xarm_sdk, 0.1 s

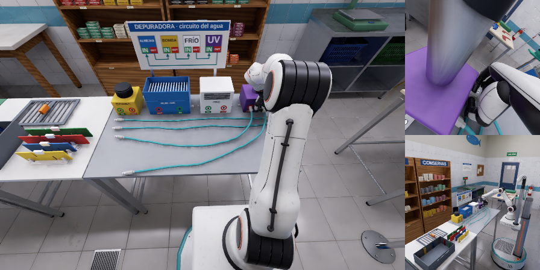R 683 -220 33, 3 5 -100, 8 -100 -5, 3, tips 25 48 154, 27 82 156, 9 64 89, -14 60 80, -31 59 73. Base. Head -2 52. Camera 17 153 688, 62 -2 -79, -3 -100 0
arm.set_servo_cartesian([683.1, -220.3, 33.1, -177.1, -2.1, 4.4])
arm.set_gripper_position(21)
arm.move_thumb(25.4, 48.4, 153.9)
arm.move_index(26.8, 82.3, 156.4)
arm.move_middle(9.3, 63.7, 89.5)
arm.move_ring(-14.1, 60.2, 79.9)
arm.move_little(-31.1, 59.3, 72.6)
base.move(0.0, 0.0, 0.0)
head.move(-2.0, 51.9)

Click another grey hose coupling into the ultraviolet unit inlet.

arm.set_servo_cartesian([689.6, -219.5, 33.8, -177.1, -2.2, 2.9])
arm.set_gripper_position(0)
arm.move_thumb(28.0, 71.8, 142.4)
arm.move_index(30.6, 58.8, 142.8)
arm.move_middle(9.3, 63.3, 90.0)
arm.move_ring(-14.3, 60.6, 79.8)
arm.move_little(-30.4, 58.8, 72.6)
head.move(-1.9, 52.0)
